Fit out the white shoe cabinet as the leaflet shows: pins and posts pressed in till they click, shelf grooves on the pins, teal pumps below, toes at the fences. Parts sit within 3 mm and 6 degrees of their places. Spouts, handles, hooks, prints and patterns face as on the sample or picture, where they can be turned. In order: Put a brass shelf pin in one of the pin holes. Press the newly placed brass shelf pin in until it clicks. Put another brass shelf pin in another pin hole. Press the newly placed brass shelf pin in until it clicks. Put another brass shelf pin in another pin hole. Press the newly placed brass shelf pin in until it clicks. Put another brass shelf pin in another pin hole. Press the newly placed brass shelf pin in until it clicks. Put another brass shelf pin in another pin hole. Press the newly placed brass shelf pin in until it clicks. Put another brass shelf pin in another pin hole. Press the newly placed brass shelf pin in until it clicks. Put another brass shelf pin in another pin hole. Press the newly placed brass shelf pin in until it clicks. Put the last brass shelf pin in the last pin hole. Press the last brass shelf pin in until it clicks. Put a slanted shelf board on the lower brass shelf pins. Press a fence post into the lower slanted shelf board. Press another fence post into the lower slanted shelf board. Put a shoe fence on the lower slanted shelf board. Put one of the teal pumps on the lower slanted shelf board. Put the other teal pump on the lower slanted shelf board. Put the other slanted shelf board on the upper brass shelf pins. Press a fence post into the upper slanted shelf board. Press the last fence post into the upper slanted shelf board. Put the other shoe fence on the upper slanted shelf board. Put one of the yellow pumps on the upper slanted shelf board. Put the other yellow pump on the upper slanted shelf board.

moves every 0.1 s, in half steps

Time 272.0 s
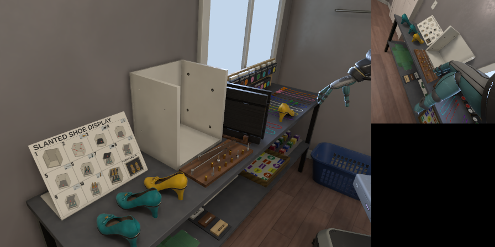C527 R650598490500600500403500526081t513490603i518589604m503590605e724612494

R500500502
hold
Ri501500500
Rm501500500
Ri502500500m502500500
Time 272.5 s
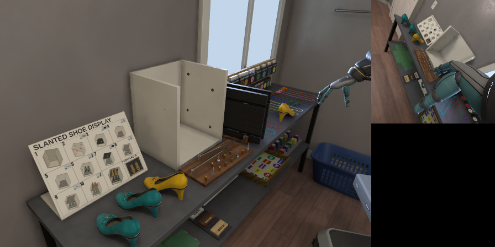C527 R650598491500600500403500526081t513490603i519589604m504590605e725612494

hold
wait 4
R499496502e496498499
R499488502e496492499
R499476502e496478499
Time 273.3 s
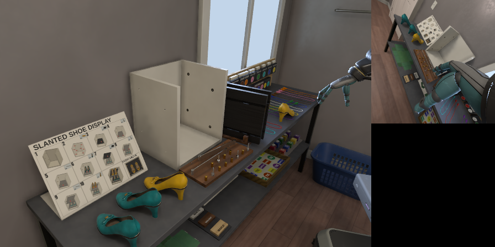C527 R650597491500600500403500526081t513490603i520589604m505590605e724612494

R500462500e500464500
R500448500e491456498
R500436502e461464493
R499430502e455468490
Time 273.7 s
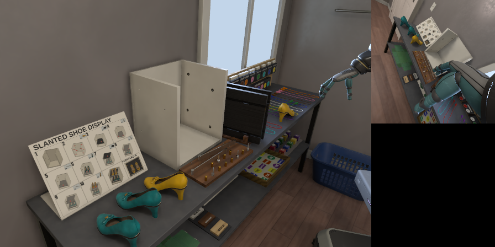C527 R650589491500600500403500526081t513490603i520589604m505590605e723607493

R499432502e463460492
R499432502e481450496
R499434502e494440499
R499432502e498440499
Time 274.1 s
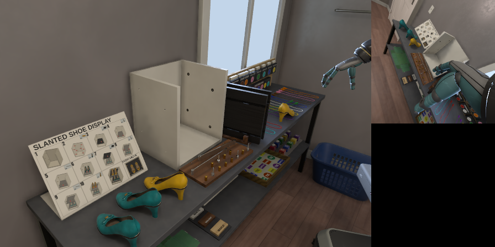C527 R650579491500600500403500526081t513490603i520589604m505590605e718599492

R498434500e500438500
R499434502e500438500
R499436502e502436501
R499434502e500436500
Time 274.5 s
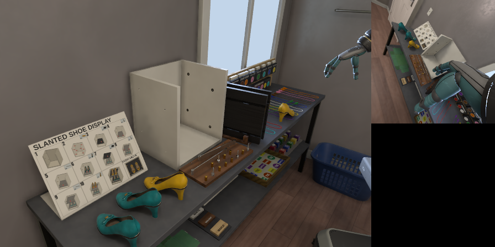C527 R650569491500600500403500526081t513490603i520589604m505590605e718590492

R500436502e502436501
R500434502e502436500
R500436502e502436501
R499434502e502436500
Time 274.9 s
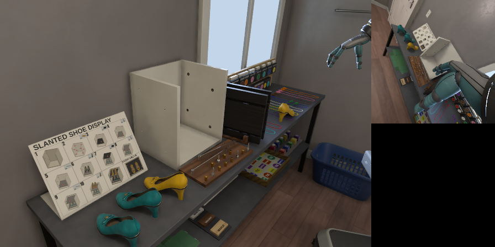C527 R650559491500600500403500526081t513490603i520589604m505590605e718580492

R499434502e500438500
R499436502e502436500
R499440502e522424505
R498450500e552412511
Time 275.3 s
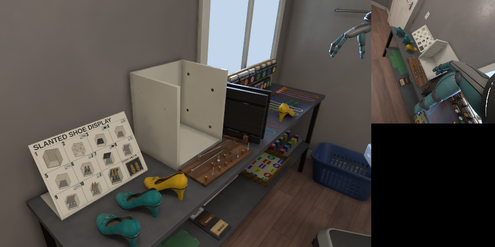C527 R650550491500600500403500526081t513490603i520589604m505590605e718569493

R500462502e547430510
Re530456505
hold
hold
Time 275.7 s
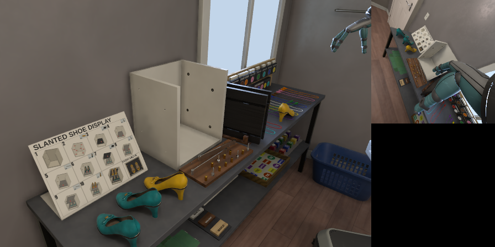C527 R650546490500600500403500526081t513490603i520589604m505590605e724560494

hold
hold
B501501499
B505503497
B511508494
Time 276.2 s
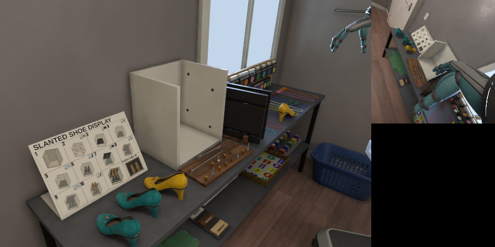C527 R649546491500600500403500526081t513490603i520589604m505590605e724560494

B518512491
B524517488
B530521485
B535524482
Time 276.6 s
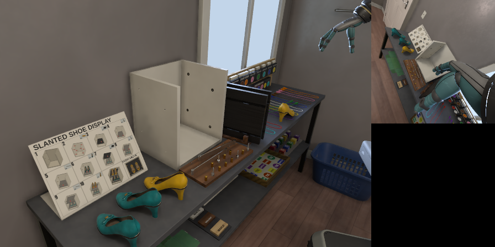C527 R637546491500600500405500530081t513490603i520589604m505590605e713560491

B540527479
B545531476
B550534473
B554536472
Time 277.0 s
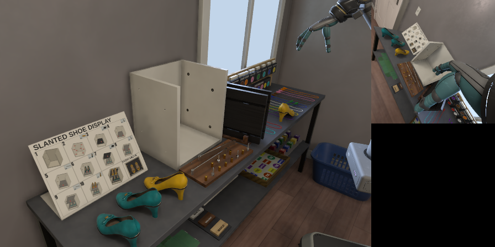C527 R615546492500600500407500536081t513490603i520589604m505590605e692560488

B557538470
B559540469
B561541468
B563542468
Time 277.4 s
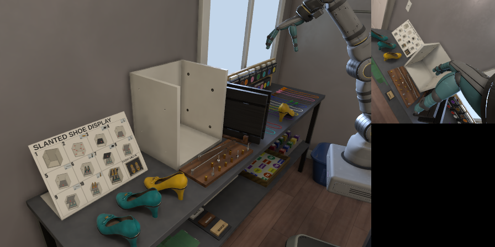C527 R587546497500600500411500545081t513490603i520589604m505590605e664560485

B563542467
B563542467
B562541468
B561540469
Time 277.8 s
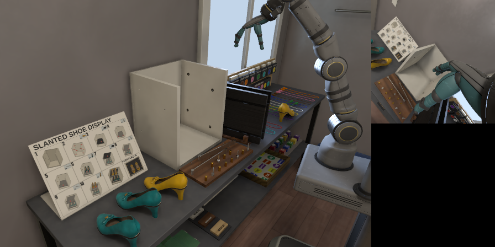C527 R558546504500600500415500553081t513490603i520589604m505590605e634560485

B558539469
B555537471
B552535473
B548532475
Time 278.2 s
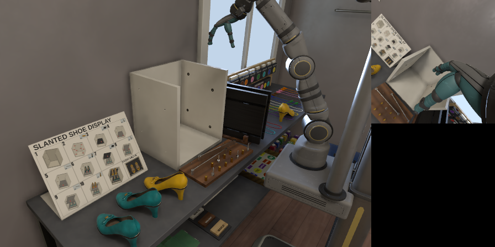C527 R534546513500600500420500560081t513490603i520589604m505590605e607560488

B543529477
B538526480
B533523483
B527519486
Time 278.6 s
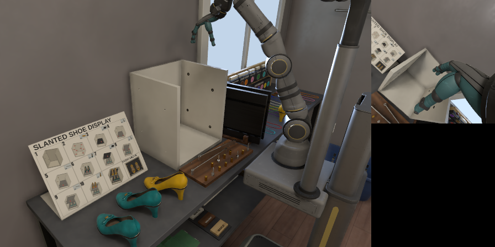C527 R518546520500600500423500564081t513490603i520589604m505590605e589560491

B521514489
B514510492
B508506495
hold
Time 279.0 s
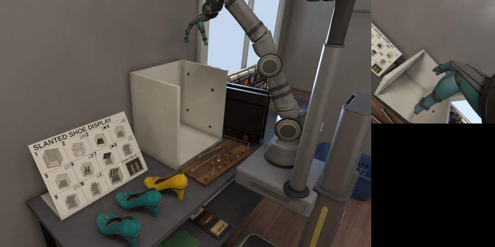C527 R513546523500600500425500566081t513490603i520589604m505590605e581560493

hold
hold
hold
hold
R496508507498498499500t500504501i500492501m500495500
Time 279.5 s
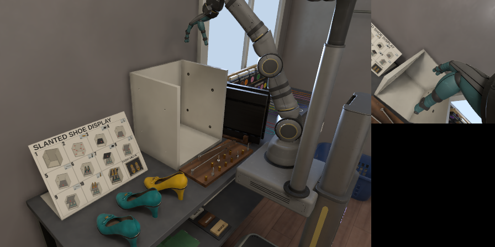C527 R513546523500600500425500566081t513490603i520589604m505590605e581560493

R493516512498494499500t500510501i500487501m500489500
R486530518495490497500t500511501i500487500m500488500
R481540523493484497500t500513500i500489500m500488500
R472562529490478494500t500511500i500488500m500488500
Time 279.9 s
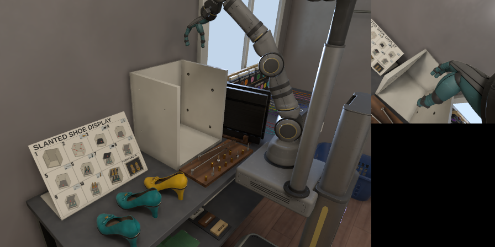C527 R511550524502600498422502562061t513502605i520574605m505577605e583560493

R465584535487470495500t500511500i500488500m500488500
R462608538485462495500t500512500i500488500m500488500
R461628534483454496500t500511500i500495500m500488500
R467642526484452500500t500510500i500495500m500495500
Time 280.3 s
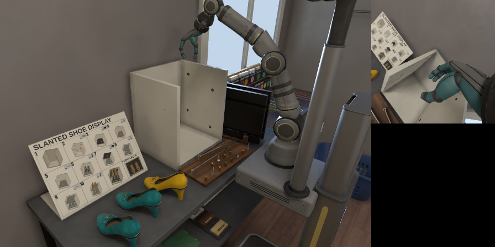C527 R506565529506599492412509546033t513515605i520560605m505562605e586559495

R473650517484450502500t500503500i500496500m500495500
R484654504487450505500t500504500
R494656491489448507500t500506499i500497499m500496499
R506654480490450509500t502522493i499489497m500489496
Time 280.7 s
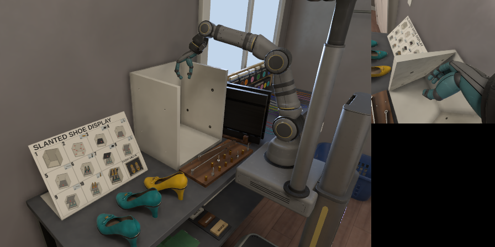C527 R502588530508599486403511520023t513521605i520556605m505557605e590558496

R514654474492450508500t500501500i500501500m500499500
R524652470494450510500i500503501m500503501
R532652470496450509500m500505502
R542650468496448509500
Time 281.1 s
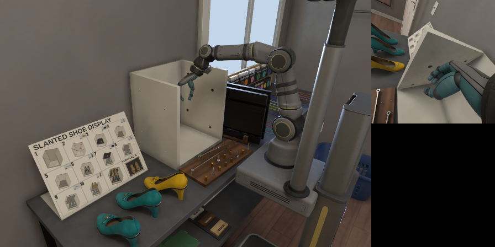C527 R505612526507598484400506493019t513524604i520556605m505556605e593557496

R550646470496448507500
R561642471497446507500t500499500
R569638472499446506500
R577632468502446508500
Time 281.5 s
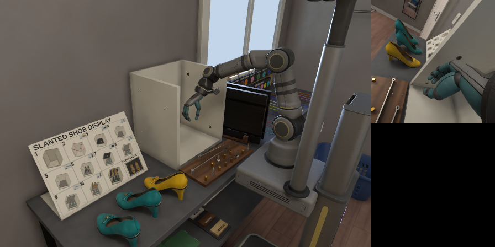C527 R513634521508598485406502465021t513523604i520556605m505556605e592558499

R582628463504446509500
R586624455509448510500
R587620451513450513500
R581612450515454513500
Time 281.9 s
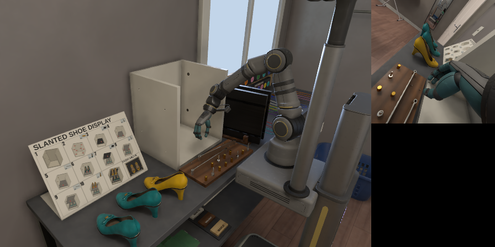C527 R526654515506599490420499441021t513522604i520556605m505556605e592559502

R571602453517460512500
R555586463514470509500
R539570473510478508500
R523554484
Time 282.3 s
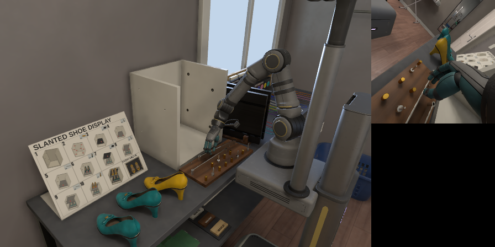C527 R535669509501600499432500427021t513522604i520556605m505556605e591560505

R513542493
R505526497
R502514500
hold
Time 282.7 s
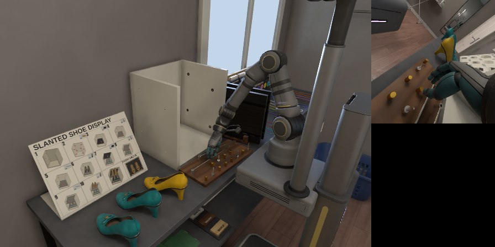C527 R537674507500600500434500425021t513522604i520556605m505556605e589562508

hold
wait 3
R499498502
R499498504
hold
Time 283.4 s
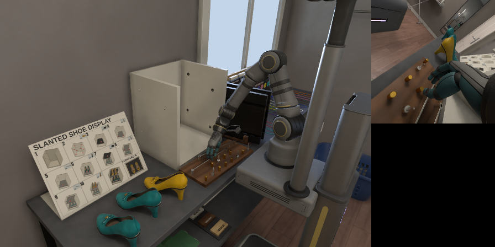C527 R537674508500600500434500425021t513522604i520556605m505556605e589562509

hold
hold
R500510502
R500520500502498500500
R500534502
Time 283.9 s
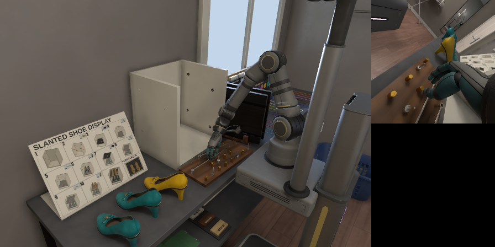C527 R537675508500600500434500425021t513522604i520556605m505556605e589563509

R500540502
R500540502
R500536500
R500528500
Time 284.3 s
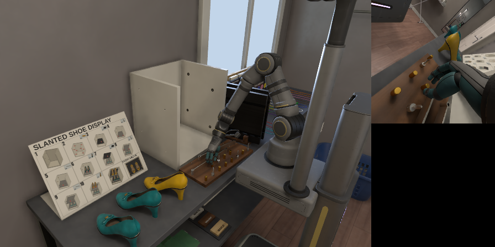C527 R537682508500600500434500425021t513522604i520556605m505556605e586566514

R500522500
R500514502
hold
hold
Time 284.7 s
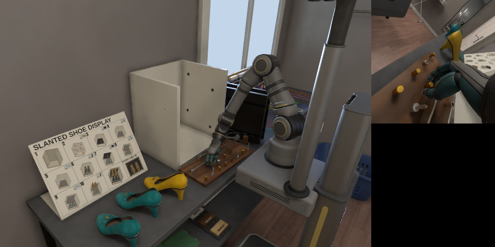C527 R537684508500600500434500424021t513522604i520556605m505556605e585568517

Rt500503500i500497500m500497500
Rt500505500i500495500m500495500
Ri500495500m500495500
Rt500504500i500495500m500495500
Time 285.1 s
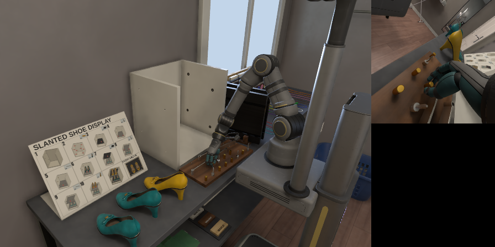C527 R537685508500600501434500425014t513526604i520552605m505552605e585568517

Rt500504500i500495500m500495500
Rt500504500i500495500m500495500
Rt500504500i500494500m500494500
Rt500499500i500494500m500500499
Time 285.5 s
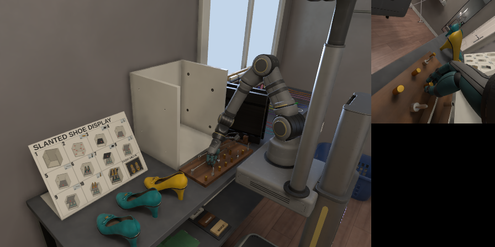C527 R537684508500600501434500425006t513529605i520547606m505548606e585568517

Rt500504499i500498499m500498499
Rt501509497i499498498m500496498
Rt501511496m500495498
Rt501508497m500496498
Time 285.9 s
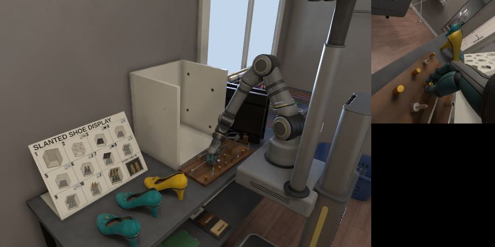C527 R537685508500600501434501425005t513530604i520547605m506547606e585568517

Rt500507498i499497499
hold
hold
R500490500
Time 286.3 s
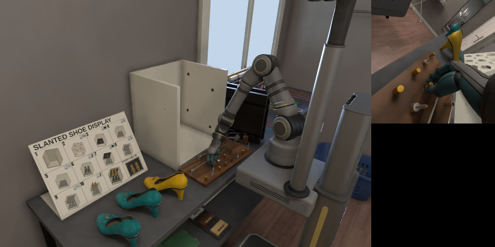C527 R537685508500600501434500425005t513530604i520547605m506547606e585568517

R500478500
R498464500498502500500t500508498
R497454503496504499500m499495498
R484452510487508499500t500508497i499496498
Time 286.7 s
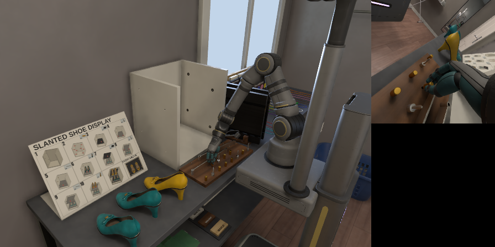C527 R537680508500600500434500425005t513530604i520547605m506548606e587565513

R471454517479516499500
R456464525469522497500t500508497
R446472531462526496500
R441478536458530497500
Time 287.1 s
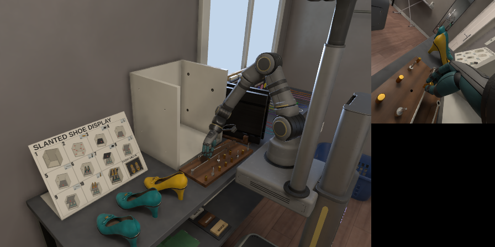C527 R531674510501599486427491432004t513530604i520547605m505547606e586566514

R436482542458530497500
R431484547456532498500t500509497m500495497
R427484550456532498500
R421482557456532498500
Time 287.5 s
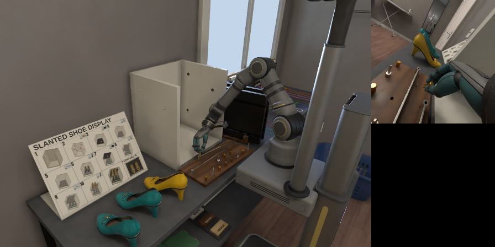C527 R520671516499593464417479449004t513530604i520547605m505547605e583573522

R418480562456530498500
R418480562456530498500
R423484557456530498500
R431486549456532498500
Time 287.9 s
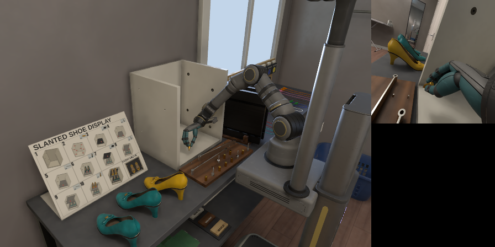C527 R508668525493583444409471469004t513530604i520547605m505547605e578583529

R440490541456532498500
R445492535456532498500
R448494531456532498500
R450496532458532497500
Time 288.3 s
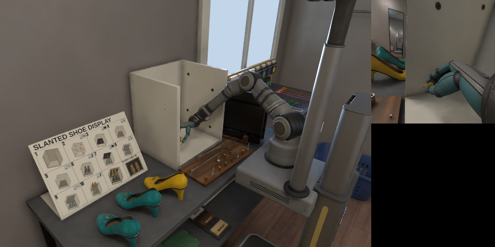C527 R498666530483568428406468492004t513530604i520547605m505547605e576592534

R450496534458534497500
R449496538458534497500
R448496543456534498500
R448496549456532498500
